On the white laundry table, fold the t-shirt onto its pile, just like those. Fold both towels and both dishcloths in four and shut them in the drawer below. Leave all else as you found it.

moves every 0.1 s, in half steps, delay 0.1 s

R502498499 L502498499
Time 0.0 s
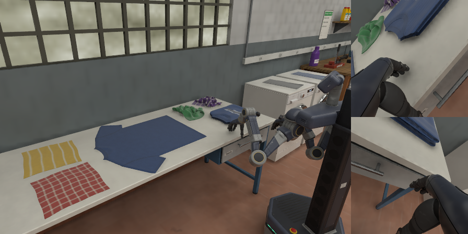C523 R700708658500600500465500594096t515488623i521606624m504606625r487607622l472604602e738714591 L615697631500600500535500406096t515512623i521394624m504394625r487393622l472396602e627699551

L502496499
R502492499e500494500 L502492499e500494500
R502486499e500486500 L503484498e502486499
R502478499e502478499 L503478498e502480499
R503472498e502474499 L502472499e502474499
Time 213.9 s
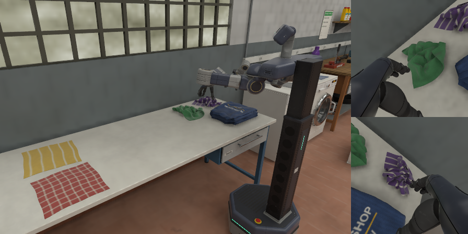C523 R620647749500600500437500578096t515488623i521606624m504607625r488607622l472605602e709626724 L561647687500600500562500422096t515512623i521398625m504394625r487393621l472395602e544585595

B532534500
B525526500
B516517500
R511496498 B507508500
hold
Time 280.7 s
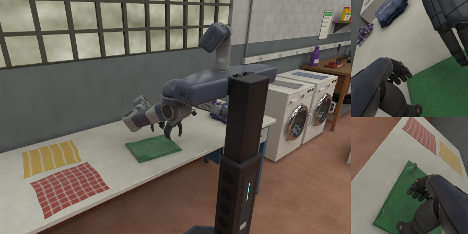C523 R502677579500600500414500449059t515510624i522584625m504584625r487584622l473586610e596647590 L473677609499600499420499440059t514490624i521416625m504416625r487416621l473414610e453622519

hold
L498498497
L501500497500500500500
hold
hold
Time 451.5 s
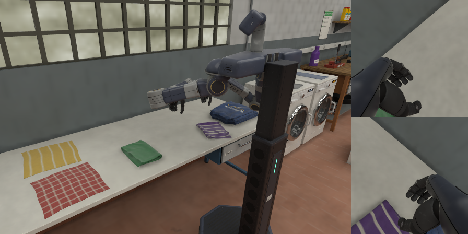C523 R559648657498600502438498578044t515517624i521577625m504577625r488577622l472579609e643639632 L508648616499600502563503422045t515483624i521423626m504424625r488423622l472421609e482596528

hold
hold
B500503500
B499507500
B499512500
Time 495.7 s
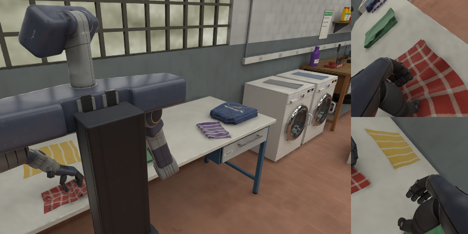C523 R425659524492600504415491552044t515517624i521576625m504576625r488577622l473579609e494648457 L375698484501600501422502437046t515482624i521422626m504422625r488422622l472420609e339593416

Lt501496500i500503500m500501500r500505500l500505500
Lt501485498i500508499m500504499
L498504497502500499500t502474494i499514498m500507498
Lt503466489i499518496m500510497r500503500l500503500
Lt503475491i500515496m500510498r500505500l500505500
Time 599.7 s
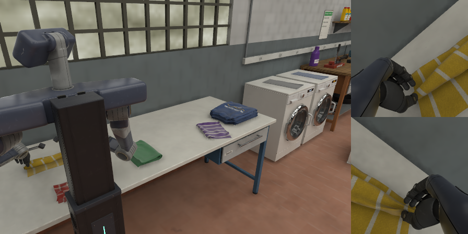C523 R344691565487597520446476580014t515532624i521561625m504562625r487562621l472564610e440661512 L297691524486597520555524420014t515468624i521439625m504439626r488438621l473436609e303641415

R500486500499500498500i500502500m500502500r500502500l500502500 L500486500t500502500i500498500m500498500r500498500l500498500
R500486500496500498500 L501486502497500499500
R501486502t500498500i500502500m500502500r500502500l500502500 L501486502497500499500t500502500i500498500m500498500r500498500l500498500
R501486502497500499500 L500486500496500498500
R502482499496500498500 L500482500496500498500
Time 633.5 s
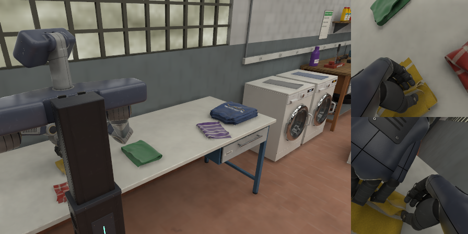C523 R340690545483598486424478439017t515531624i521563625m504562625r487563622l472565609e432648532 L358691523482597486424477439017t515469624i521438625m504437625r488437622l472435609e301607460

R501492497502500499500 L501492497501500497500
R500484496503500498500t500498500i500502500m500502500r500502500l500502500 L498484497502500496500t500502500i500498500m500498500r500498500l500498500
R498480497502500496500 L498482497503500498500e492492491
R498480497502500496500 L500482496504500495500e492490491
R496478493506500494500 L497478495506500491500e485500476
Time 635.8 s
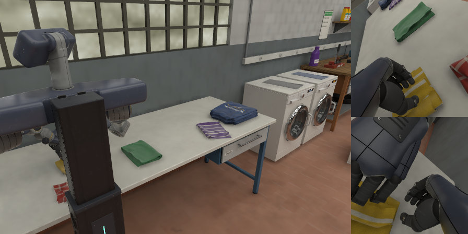C523 R338677543498600499422498437024t514528624i521566625m504566625r487567622l472569609e428641538 L356678521502600502422503437023t515472624i521434625m504434625r488433622l472432609e292609443

R493528485502500496500t500504500i500498500m500497500r500497500 L492528495502500496500t500496500i500503500m500503500
R493528485t500503499i500499500m500499500r500496500l500496500 L491526496502500496500t500495499m500501500r500504500l501504500
R492528484502500499500t501512496i500494498m501496499r500497500e495502496 L491528494502500496500t501485496i499508498m500504499
R492528484503500498500t500503500i500497500m500495500r500495500l500496500 L494528494503500498500t500497500i500505500m500505500r500504500l500504500
R493526485503500498500t500499502i500498501 L492528495503500498500
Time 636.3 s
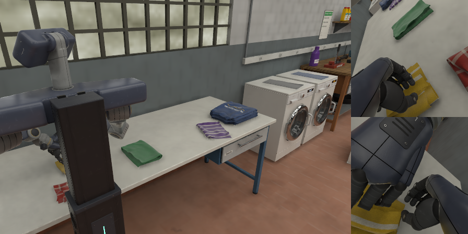C523 R336685539500600500422500437013t515535623i521563624m504563625r487562622l472563609e427643536 L354685520505600504422506438012t515464623i521438625m504436625r488439622l473437609e293616439

R496526486t499497503m500496501r500498500 L492526495t499504502i500501501m500504500
R498520492502500499500t500500501i500497500 L495520496501500497500t500496499i500502499m500501499
R500514496t501507498i500496499m500498499 L501514497t500500501i500501500m500501500
R502512499t500501500i500497500m500500499 L502512499t501496499i500503499m500501500
R503512498 L502510499t501492497i500505498m500503499
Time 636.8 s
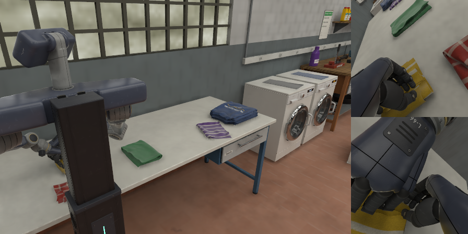C523 R334692537502600502422503437006t515537624i521559625m504557625r487558622l472560609e425644534 L352692519507600505422509438004t515461623i521443625m504442624r488442622l472440609e294622436

R502510499m500501501 L502510499t500502501i500499501m500500501
R502510499m500500501 L502512499e503502505
R502510499 L502512499i500497501m500499501
R502512499 L502510499
R502512499 L502510499t500501500
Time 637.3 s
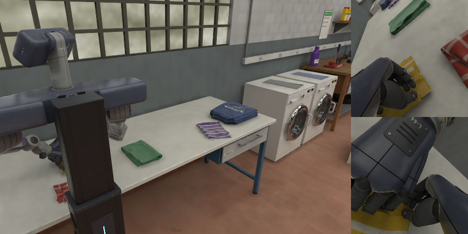C523 R334695537502600502422503437006t515536625i521558625m504558626r487558622l472560609e425645533 L352695519507600505422509438006t515463625i521442626m504442626r488442622l472440609e295623436

R502510499 L502510499
hold
Lt500502500
L501502497
hold
Lt501503500
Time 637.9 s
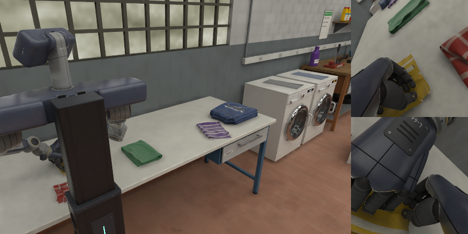C523 R334697537502600502422503437006t515536625i521557625m504557625r487558622l472560609e425645532 L352697519507600506422509438006t515463624i521442625m504442625r488442622l472440609e296625436

L502500499t501503501
hold
R502502499 L501500497502500499500t501503501
Rt500497500i500503500m500504500r500503500l500503500 L501502497503500498500t501507501i500497500m500497500r500497500l500497500
R504500500t500496500m500505500 L504502500502500499500
R505500501t500496499i500504500m500505500r500503500 L505502501t501509501i500496500m500496500r500496500l500496500
R507500503t500493499i500505500m500507500r500504500l500504500 L507502503t501511501i500496500m500496500r500496500l500496500
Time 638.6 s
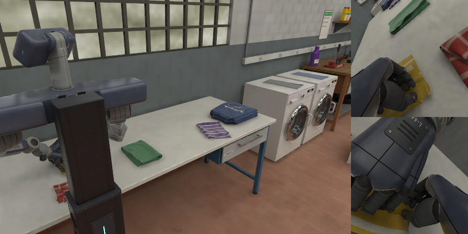C523 R335697537502600502422503437010t515534625i521559625m504560625r487560622l472563609e425645532 L352697519508599507422510438010t514465624i521440625m504440625r488439622l472438609e296626435

R508500505m500507500 L507502503498500501500t502511501i500496500m500496500r500496500l500496500
R508500505t500492500i500507500m500509500r500506500l500506500 L507502503t502512500i500495500m500495500r500495500l500495500
R507500503i500507500m500509500r500506500l500505500 L507502503499500503500t502511500i500495500m500495500r500496500l500496500
R507500503t500495501i500509500m500510501r500506500l500506500 L507502503t502513500i500494500m500494500r500494500l500494500
R507500503t500494501i500509500m500509501r500506500l500506500 L505502501t501512500i500495500m500495500r500495500l500495500
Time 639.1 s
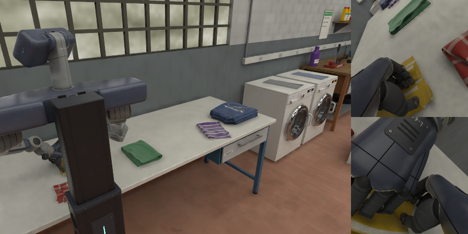C523 R336697538502600502422502437028t515526624i521568625m504570624r487567622l472569609e426646532 L354697521507600506422509438028t515476624i521434625m504433625r488433622l472431609e296625438

R507498503t500493501i500508500m500508501r500505500l500506500 L505502501t501512500i500494500m500494500r500494500l500494500
R507498503t500492500i500508500m501507500r500505500l500505500 L507502503498500501500t501511500i500494500m500494500r500494500l500494500
R507500503t500491500i500503500m500501500r500505500l500505500 L507502503t501510500i500495500m500494500r500495500l500495500
R507500503t500491499i500502500m500499500r500506500l500505500 L507502503t501510500i500494500m500493500r500494500l500494500
R507498503t500491499m500499500r500505500l500505500 L505502501t501509500i500495500m500493500
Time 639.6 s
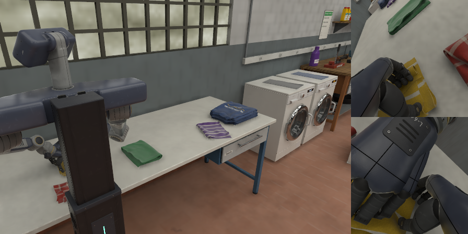C523 R338698540502600502422503437049t515517625i521580625m504581625r487576622l472578609e427646533 L356697522506600505422507438048t515488623i521425625m504425625r488424622l472422609e297624441

R507498503t499491499i500503500m500503500r500506500l500506500 L505502501499500503500t501510500i500493500m500491500r500494500l501496500
R507498503t499492500i500504500 L507502503m500495500l501496500
R508498505t500493500i500505500m500504500r500505500l501504500 L507500503t501509500i500494500m500495500r500493500l501495500
R508500505t500494500i500505500m500505500r500504500l501504500 L505500504t501506500
R507500503t500494500i500505500m500505500r500505500l500505499 L505500504t501507500i500494500m500495500r500494500l500496500
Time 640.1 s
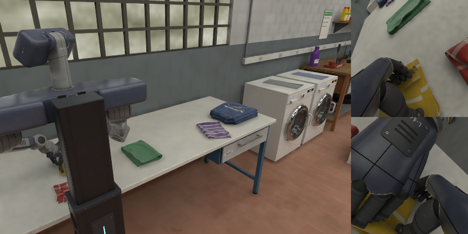C523 R339697541502600502422503437063t515505624i521584625m504583625r487584622l472586609e429646533 L357697523504600504422506438068t515498623i521416625m504415625r488416622l473414609e297623443

R507498503t500494500i500505500m500505500r500505500l500504499 L507500503t500504500
R507498503t499494499i500505500m500505500r500505500l500504499 L507500503500500500500t500505500i500494500m500494500r500494500l500495498e502496511
R507500503t499494499i500505500m500505500r500505500l500504498 L507500503l500495498
R508498502t500494499i500505500m500505500r500505500l500504498 L507500503t500504500i500495500m500495500r500495500l499494498
R508498502t500494500i500505500m500505500r500505500l500505498 L507500503t500503500i500496500m500496500r500496500l499495498
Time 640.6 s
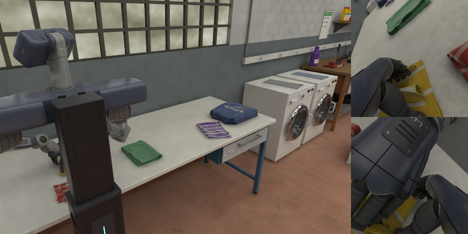C523 R341697542502600502422503437080t515497623i521592625m504591625r487592622l473592608e430647533 L359697525504600504422505438083t516505624i521407625m504407625r488407622l473407608e298622445

R507498503t500495500i500504500m500504500r500504500l499506498 L509500504500500500500t500503500i500495500m500495500r500495500l500496498
R507500503t500495500i500505500m500505500r500505500l499507497 L509500504t500504500i500496500m500494500r500495500l500497498
R508498505t500500501m500505500r500505500 L507500503i500496500m501493500r500496500l500495498
R508498505t500499500i500503500m500506500r500506500l500505497 L507500503500500500500t500503499i500496500m501492500r500495500l499494497
R507498503i500504500m500505500r500505500l500504498 L508500502t500503498i500496500r500495500l499494497
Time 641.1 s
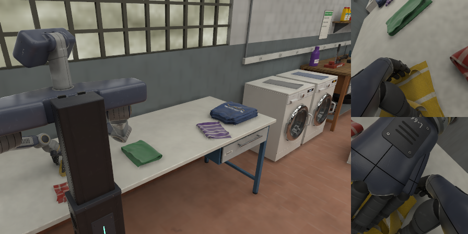C523 R343697543502600502422503437095t515489623i521600625m504599625r487600622l472599605e431647533 L360697526504600503422505438096t516511623i521400625m504400625r487400622l473403606e299622447

R507500503t500496499i500505499m500505500r500505500l500505497 L508500502t499504498i500496499m500494500r500495499l500495497
R507500503t500497499m500504500 L507498503501500502500m500498500
Rt500499500 Lt500501499r500498500
Rm500501500 Lt500498501m500501500
Rl499502499 Lt500497502
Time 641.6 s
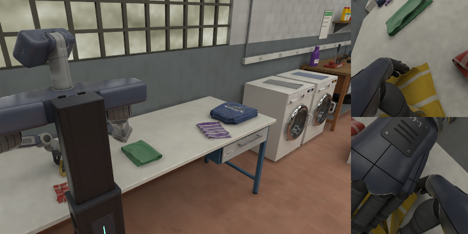C523 R344697545502600502422503437096t515487623i521606624m504606625r487607622l473603603e432647533 L362697527503600503422505438096t515515621i521395624m504393625r487393621l473397603e300622449

Lt500497502
L502500499t500498501
hold
hold
hold
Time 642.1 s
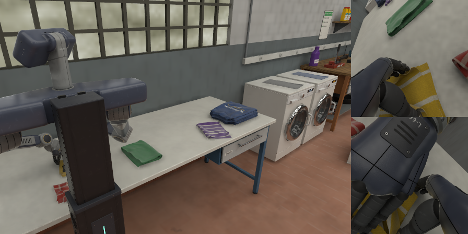C523 R344697545502600502422503437096t515488623i521606624m504606625r487607622l472605602e432647533 L362697527503600503422505438096t515513623i521395624m504393625r487393622l473397603e300622449

R502490499 L502492499t501499500
R503484498 L502484499
R504482500 L502482499
R503482501e500488512 L504482500t500501500
R503480501 L504482500
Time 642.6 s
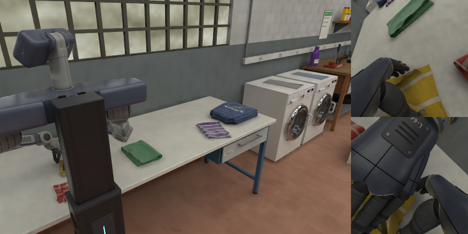C523 R344694545502600502422503437096t515488623i521606624m504606625r487607622l472605602e432647533 L362695527503600504422505438096t516512623i521395624m504393625r487393622l473397603e299621449

R503482501 L504482500
R503484501 L502482499
R504480500500502500500t500503501i500498501m500497500r500497500l500498501 L498480497500498500500t500497501i500502501m500503500r500503500l499500500
R516476507500510500500 L482478485499490498500t500495501i500504501m500502500e482478483
R527474517498518501500t500505501i500497501m500496500r500497500l500498501 L466474471500482500500t500497501i500505501m500503500r500503500l500502501
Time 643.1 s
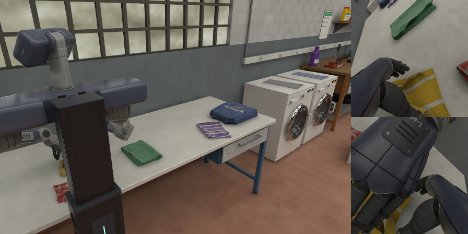C523 R345689545502600502421502439096t515489623i521604625m504605625r487605622l472603603e433645535 L362689527503600503423505437096t516511623i521395625m504395625r487395622l472398604e298618449

R530472519498522504500t500505501m500499500r500497500l500498501 L459472467500478500500t499495501i500506501m500503500r500504500
R532470518499522503500t500512502i500496501m500498500r500495500l500496502 L458472465500478500500t500486503i499509501m500506500r500506500l500502501
R532470518499522503500t500503500i500498500m500495500l500499501 L458472465500476500500t500496500i500502500r500504500
R530472519498522504500t500503499i500495499r500496500l500497502 L458472465500476500500t500498499i500503499m500505500r500504500l499503501e479470450
R531472521499522503500t500500499i500497499m500495500r500496500l501496502 L456472466500478500500m500505500r500504500e481468450
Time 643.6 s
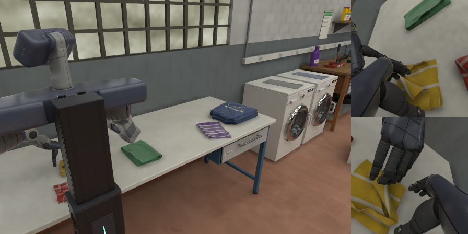C523 R353682551499600501410499456084t515499625i521596627m504600625r487599622l472600604e442648533 L350682518503600504438505422083t516501626i521405626m504401625r487401622l473403606e290610437

R531472521499522503500t500503499i500495498m500495500r500496500l501497501 L457472468500478500500t499498499i500504500m500505500r500504500l500503501
R530472519499522503500t500503500i500499499m500495500r500496500l500496502 L459472467500478500500t500496500m500505500r500504500
R532472518499522503500t500506500i500497500m500495500r500496500l500498501 L458472465500478500500t500492501i500505501m500502500r500507500l500501500
R532472518498522504500i500496500m500495500r500496500l500494502 L458472465500478500500t501481500i500511500m500505500
R529474517497522502500i500498500m500499500r500496500 L460474468500480500500t500498500i500499500m499501500e498476454
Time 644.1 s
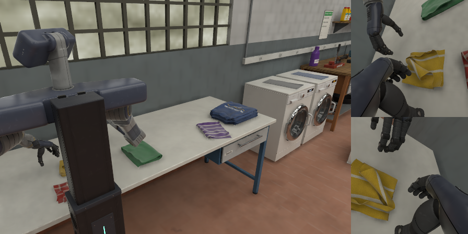C523 R362674557496600500403496477073t515504624i521591625m504592625r487592622l472595607e449651529 L337674509502600506457506410072t515495625i521411626m505408625r488410622l474412609e286603421

R518484510t500511500i500494500m500497500l500497501 L477484481500488500500t500488499i500505500m500506500l499497499e499482475
R507494503500504500500t499500500i500499500l500498501 L494494494t499507499i500497499m500502500e501494497
Rt500498500 Le500500504
Rl500501500 Lt500508500i500497500
R498500497t500501500i500497500m500496500r500496500l500498500 L501500497
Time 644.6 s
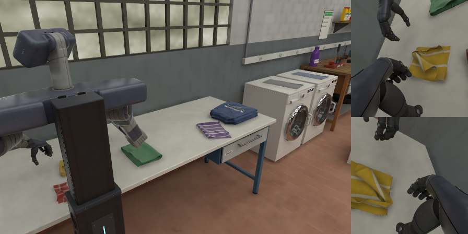C523 R365671559495600499401495485066t515507624i521588625m504588625r487589622l472589609e452651528 L333671506502600506463506407065t515493624i521412625m504412625r488411622l473412610e286600414

R490502487502500499500t500506500i500497500m500499500 L499496487500502500500
R482508478501502497500t500503500m500497500r500498500 L495496477500506500500
R477510474501504497500m500499500r500495500l500496500e492500498 L492496475500508500500
R477510474t500509500i500494500m500496500r500494500l500494500e492500498 L491496473500508500500
R477510474500502500500t500503500i500497500r500497500l500498500e489502497 L492496475500508500500
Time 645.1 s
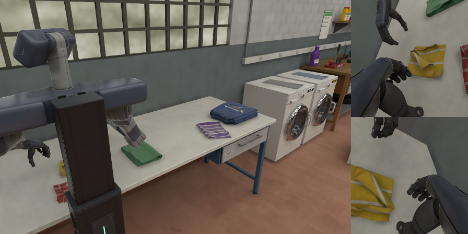C523 R360673555497600500401497487060t515510624i521585625m504585625r487584622l473585609e450652527 L331671502502600506459506409068t515494624i521412626m504412625r488411622l473412610e286598410

R477512474499504498500t500504500i500495500m500491500r500495500l500496500 L492496475500508500500
R477510474501504497500t500503500i500495500m500495500r500495500l500496500 L492494475498508501500
R477510474i500491500m500492500r500495500 L494494475498508501500
R478510476502502499500t500504500i500495500r500495500l500496500 L494496475500506500500
R478510476501504497500t500507500i500495500m500495500r500494500l500496500 L492496475499506498500
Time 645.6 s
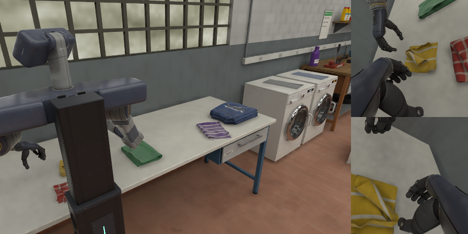C523 R354676548498600500401498489042t515517625i521574625m504575625r487576622l473578609e447653526 L329670495502600505452505412068t515494624i521412626m504412625r488412622l473412610e287597402

R477510474t500504500i500495500m500495500r500494500l500496500 L492496475500508500500
R480512475499504498500t500504500i500495500m500495500r500494500l500495500 L493496476500508500500e506500480
R483514475t500504500i500495500m500495500r500494500l500495500 L498496485
R486516478502502499500t500505500i500495500m500495500r500494500l500495500
R486518478502502499500t500505500i500495500m500495500l500495500
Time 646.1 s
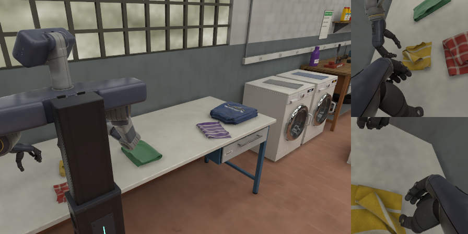C523 R348680541500600500400500492028t515524625i521567626m504567625r487566622l473571609e443654525 L327669490503600505448505415068t515494624i521412626m504412625r488412622l473412610e289597395

R489518478t500505500i500494500m500495500r500495500l500495500
R489518478500502500500t500505500m500495500l500495500
R486516478500504500500t500505500i500495500m500495500r500495500l500495500
R486518478t500505500m500496500l500495500
R489516478501502497500t500503499m500499499 L502500499
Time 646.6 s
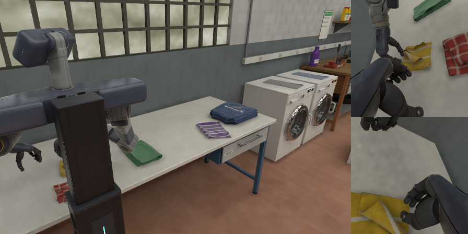C523 R344685536501600500400501495013t515532625i521560626m504560625r487559622l472563609e441656523 L327669490503600505448505415068t515494624i521412626m504412625r488412622l473412610e289597395

R494510487t500509497i500495498m500497499
R500502496500500500500t500502500i500499500m500499500
Rt500503499i500498499m500499500
Rt501507498i500496499m500499499
Rt500499501i500501500m500501500
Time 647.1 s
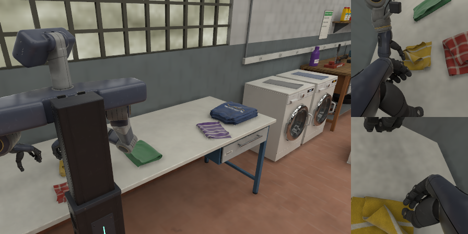C523 R342687533503600500400503495003t516538623i521556625m504557625r487558622l472561609e440656522 L326669490503600505448505415068t515494624i521412626m504412625r488412622l473412610e289597395

hold
Rt499495502 L503498501
R503498501
hold
hold
hold
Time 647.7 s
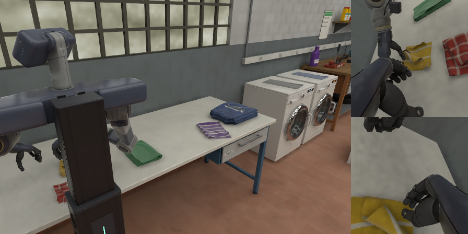C523 R342687534502600500400502495006t515536624i521557625m504558625r487558622l472561609e440656522 L327669490503600505448505415068t515494624i521412626m504412625r488412622l473412610e289597396

R502510499
R502520499
R503522501
R503520501
R503522498
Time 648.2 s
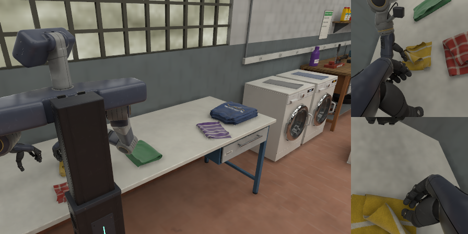C523 R342691534503600500400503495006t515536624i521557625m504558625r487558622l472561609e440657520 L327669490503600505448505415068t515494624i521412626m504412625r488412622l473412610e289597396

R503520498
R502516499
R502510499e502498503
R502508499
R503508501
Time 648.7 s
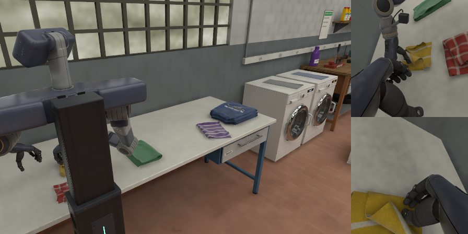C523 R342696534502600500400502495006t515536624i521557625m504558625r487558622l472561609e441658519 L327669490503600505448505415068t515494624i521412626m504412625r488412622l473412610e289597396

R502510499
R502508499
R502504499
hold
hold
R504502500501500497500t500498500i501504501m499502501r500502500l500502500
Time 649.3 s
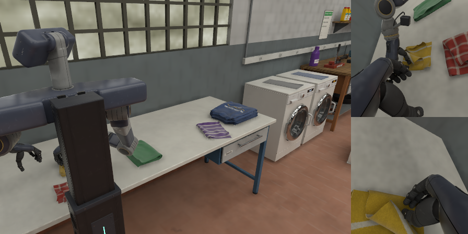C523 R342698534502600500400502495006t515536624i521557625m504558625r487558622l472561609e441658519 L327669490503600505448505415068t515494624i521412626m504412625r488412622l473412610e289597396

R506502499500500496500t500495500i501507501m499505501r500505500l500504500
R506502499500500496500t500496500i501507501m499505501
R506502499501500495500t500497500i500507501m500505501l500503500
R506502499t500497500i500508501m500506500r500503500l500503500
R508502498t500497500i500508501m500507500r500503500l500503500
